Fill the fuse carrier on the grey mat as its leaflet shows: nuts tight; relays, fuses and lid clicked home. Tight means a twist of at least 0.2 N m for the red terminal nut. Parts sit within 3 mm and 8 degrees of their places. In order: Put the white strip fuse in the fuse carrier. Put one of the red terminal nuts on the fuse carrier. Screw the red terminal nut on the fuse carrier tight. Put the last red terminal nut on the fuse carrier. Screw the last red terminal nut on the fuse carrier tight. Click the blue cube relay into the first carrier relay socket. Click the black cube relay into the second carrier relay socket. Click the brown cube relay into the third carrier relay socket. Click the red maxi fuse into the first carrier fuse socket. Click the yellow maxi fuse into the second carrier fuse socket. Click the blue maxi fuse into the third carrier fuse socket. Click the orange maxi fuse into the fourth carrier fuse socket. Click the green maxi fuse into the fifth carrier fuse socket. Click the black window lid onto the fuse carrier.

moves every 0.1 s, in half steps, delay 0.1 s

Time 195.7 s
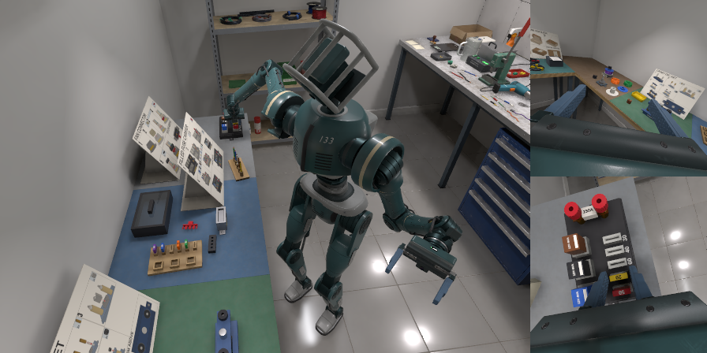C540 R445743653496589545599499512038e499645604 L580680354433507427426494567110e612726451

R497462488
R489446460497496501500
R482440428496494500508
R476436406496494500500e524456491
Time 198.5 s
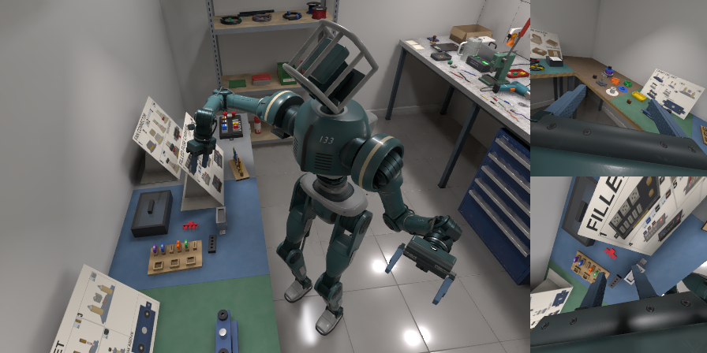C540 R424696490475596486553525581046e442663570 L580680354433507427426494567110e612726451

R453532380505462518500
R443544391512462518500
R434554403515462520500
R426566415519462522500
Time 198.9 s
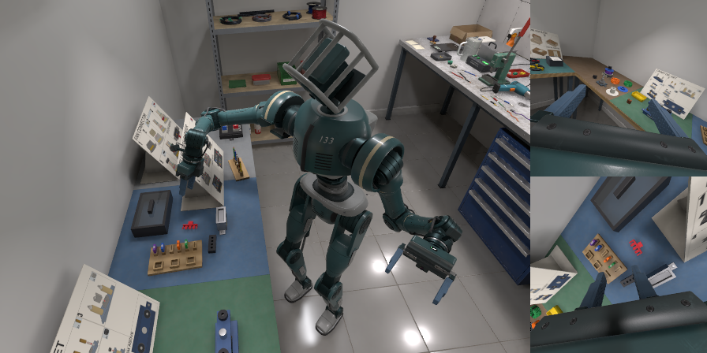C540 R415703465469593483527526593046e434673546 L580680354433507427426494567110e612726451

R422574424521464521500
R424584431524466520500
R429590438522468519500
R441594450518474514500
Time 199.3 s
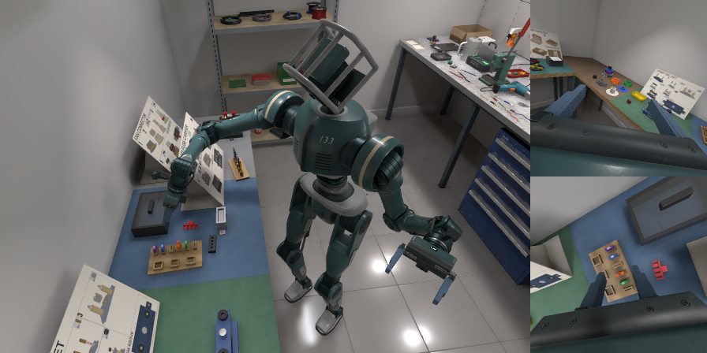C540 R399718448460591488499513599046e432678528 L580680354433507427426494567110e612726451

R455592464514480513500
R471578481509488509500
R484558491
R494532499
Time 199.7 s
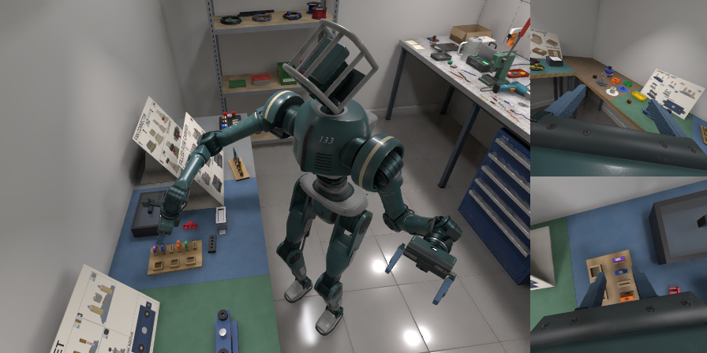C540 R390735439454588491484501599046e435683516 L580680354433507427426494567110e612726451

R499512502500498500500
R499504502
hold
R500504500
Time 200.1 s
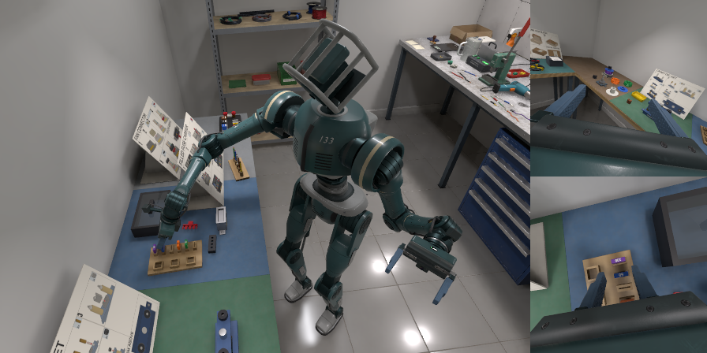C540 R389739438454588491483501598046e436684515 L580680354433507427426494567110e612726451

R500518500
R499536502
R499544502
R497540501
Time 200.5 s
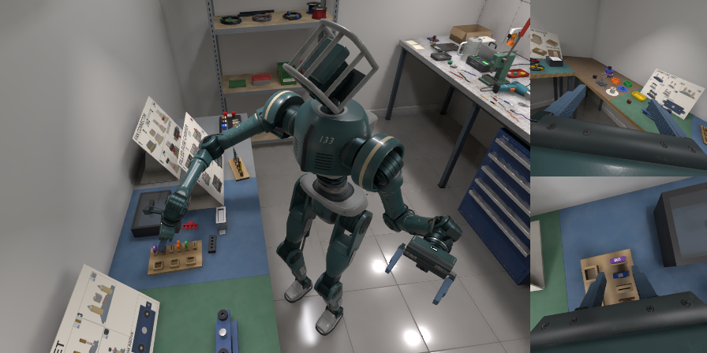C540 R389743439454588491483501598046e436686515 L580680354433507427426494567110e612726451

R499524502
hold
hold
R500500500500498500474
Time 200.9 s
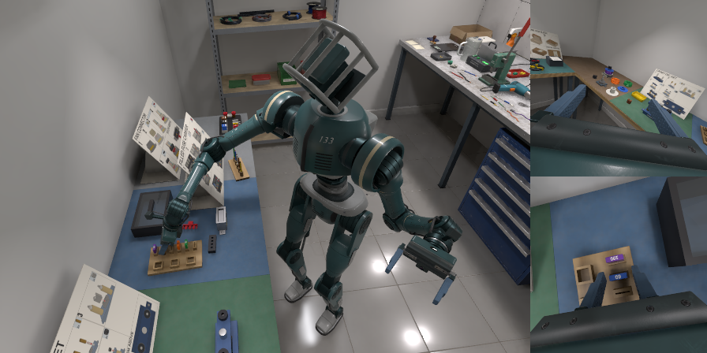C540 R389749439454588491483501598046e437688514 L580680354433507427426494567110e612726451

hold
hold
hold
hold
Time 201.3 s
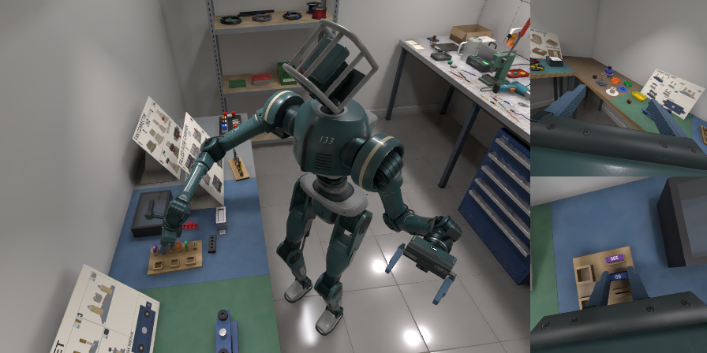C540 R389749439454588491482501598029e437688514 L580680354433507427426494567110e612726451

hold
R500500500500500500491
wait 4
R500478500
R503454503500502500500
R510428513498504499500e483468528
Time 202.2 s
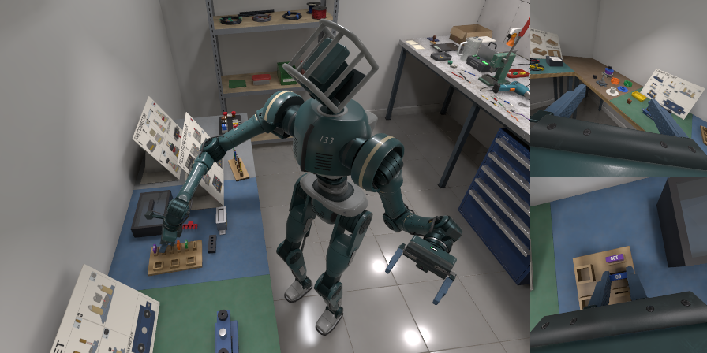C540 R389748439454588491482501598028e437687515 L580680354433507427426494567110e612726451

R520414529494506499500
R531402544487510499500
R539398559486514498500
R547396567484516497500
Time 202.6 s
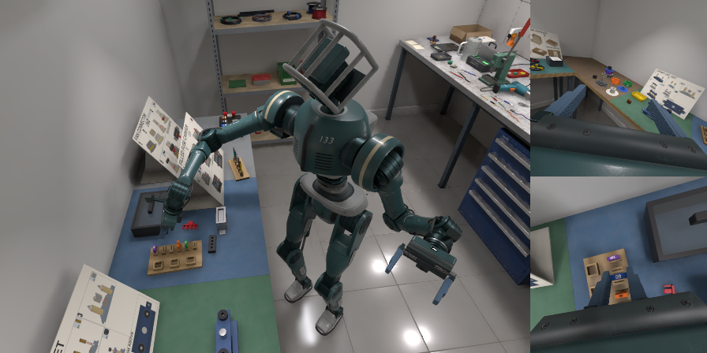C540 R393730444454588488486506599028e434681524 L580680354433507427426494567110e612726451

R551398573482518496500
R552404576482518496500
R552408580482518496500
R551414586482520496500
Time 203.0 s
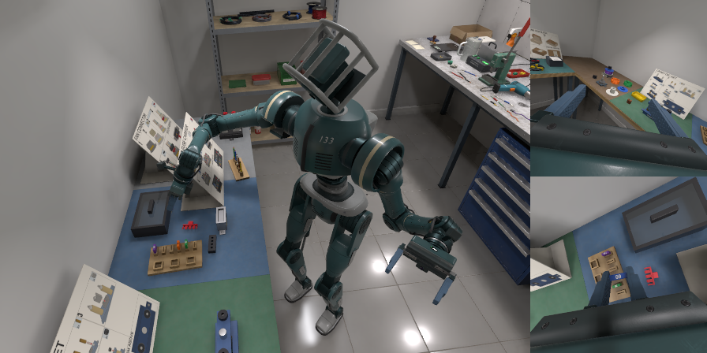C540 R403709459453587483498519598028e433674542 L580680354433507427426494567110e612726451

R550422595481520494500
R547432604483522490500
R543444614485524489500
R538458620490524489500
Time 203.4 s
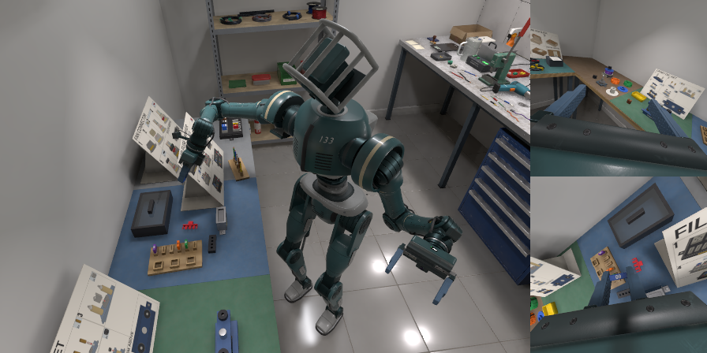C540 R414692479453586478513532594028e439665563 L580680354433507427426494567110e612726451

R533470627490526487500
R526482632493526486500e627416618
R521492634495526487500
R517504634497526488500
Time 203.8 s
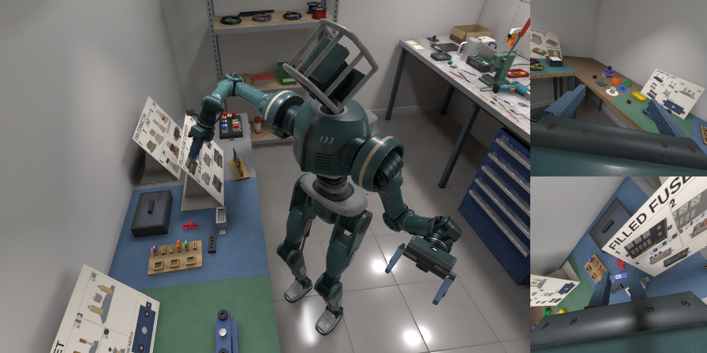C540 R421685505457588480533536587028e459649589 L580680354433507427426494567110e612726451

R511514636499528487500
R507522637501528487500e627468535
R507526637504528486500e608484522
R505530636506526487500
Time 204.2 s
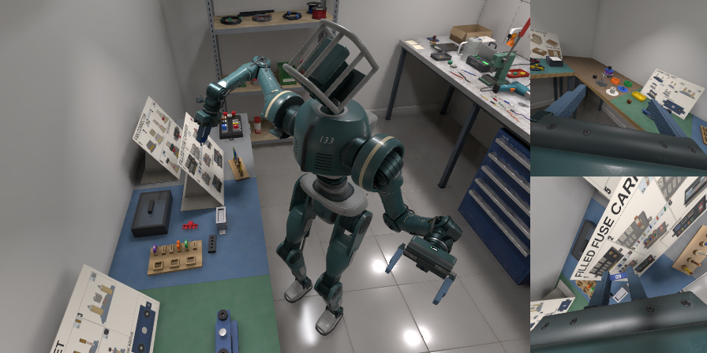C540 R424687533462591487553533578028e489638601 L580680354433507427426494567110e612726451

R506532634508526488500
R506534634507526490500
R506534634509528491500
R508534635510528491500e536498498
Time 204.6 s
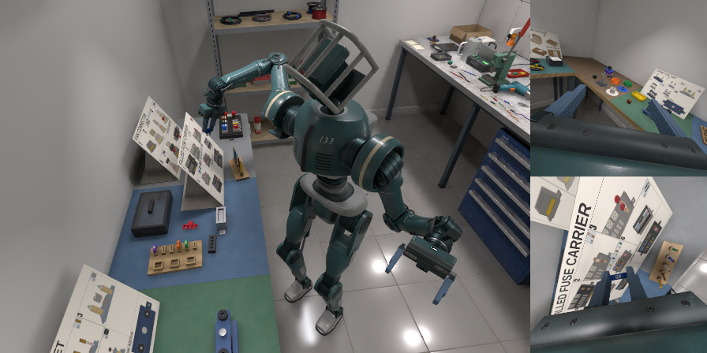C540 R425694561468595497569525568028e507636602 L580680354433507427426494567110e612726451

R510532634511528490500
R515530634510528491500
R517530634512526492500
R521528634514526493500e512498499
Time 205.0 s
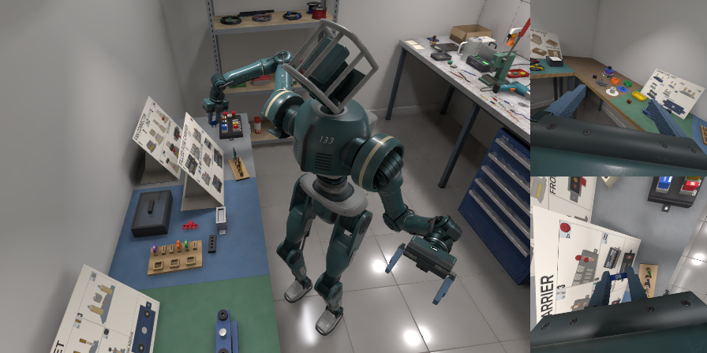C540 R428701590476597509583516553028e513635602 L580680354433507427426494567110e612726451

R524526633516528494500e504502500
R528524633516528494500e502502501
R533522631518528495500e500500500
R539526629520526496500e495506502
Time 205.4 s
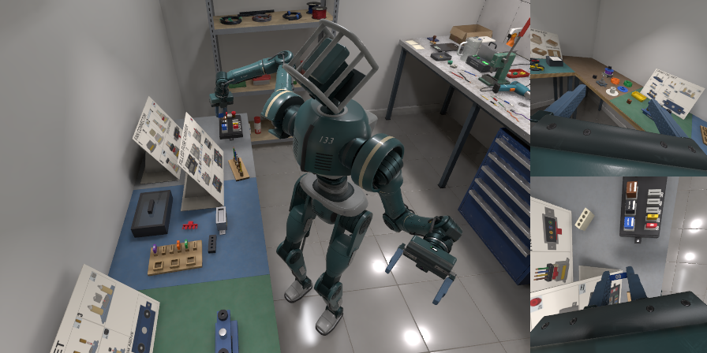C540 R433707618483596523593507537028e515635602 L580680354433507427426494567110e612726451

R540534627521524496500e494514504
R537552617521522498500 L500500500
R534570605518522499500
R524586579513516499500
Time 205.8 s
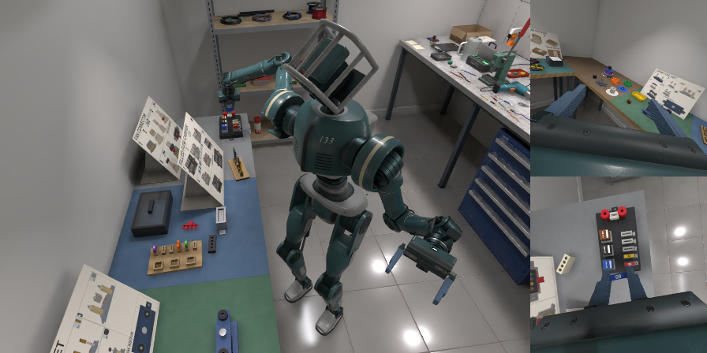C540 R441714645492592538598501520028e513638603 L580680354433507427426494567110e612726451

R515592550509510500500
R506580525e475542506
R500558509504502502500e482536505
R499530502
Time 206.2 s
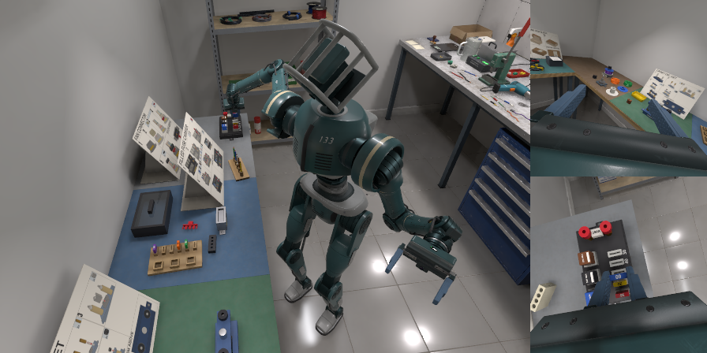C540 R446732658496589545599499512028e507646604 L580680354433507427426494567110e612726451

hold
hold
hold
R498502499498500499500
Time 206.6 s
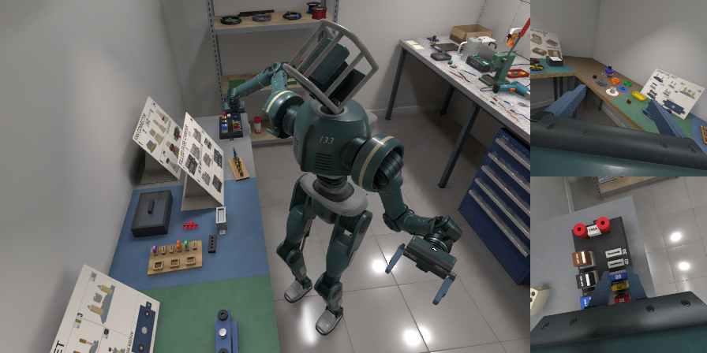C540 R446736658495589546599499511028e506649605 L580680354433507427426494567110e612726451

R496506500
R493510501497500501500
R495510502497498501500
R496510500
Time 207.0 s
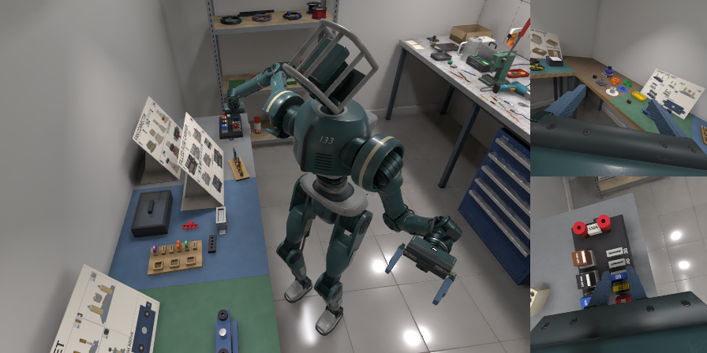C540 R445737658495589544599500511028e505650605 L580680354433507427426494567110e612726451

R496510500498500499500
R496512500496500498500
R497512501
R500510500
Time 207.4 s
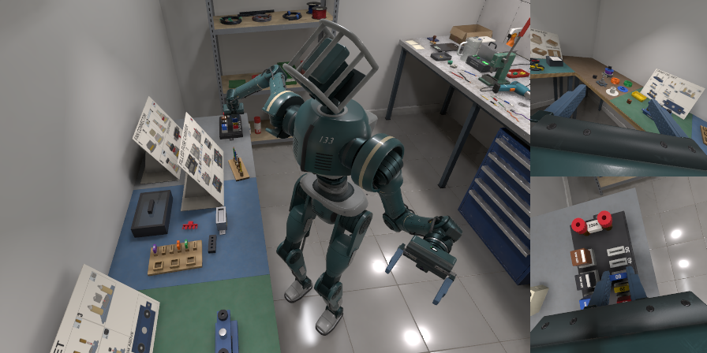C540 R444740658495590543599499512028e504652605 L580680354433507427426494567110e612726451

R500510500
R500512500
R499514497
R499514497
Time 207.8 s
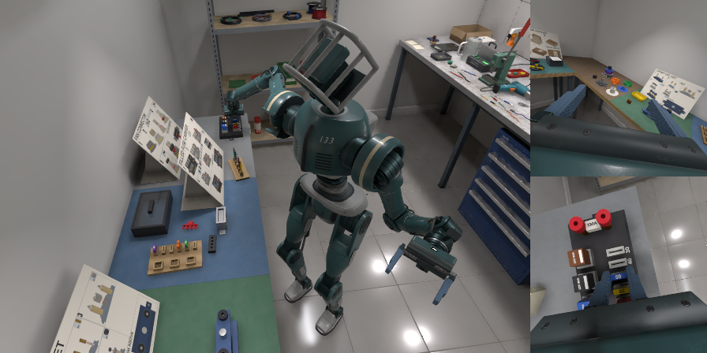C540 R444741659495590543599499512028e503653605 L580681354433507427426494567110e612726451

R499518497
R499518497
R499522497
R499526497
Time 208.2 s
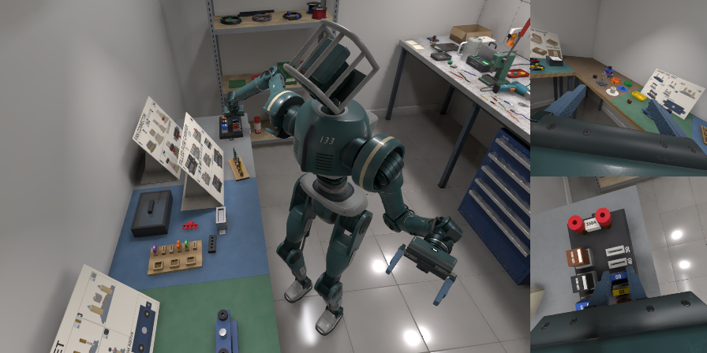C540 R444742659495590544599500512028e503653605 L580681354433507427426494567110e612726451

R499528497
R499526497
R499532497
R499536497
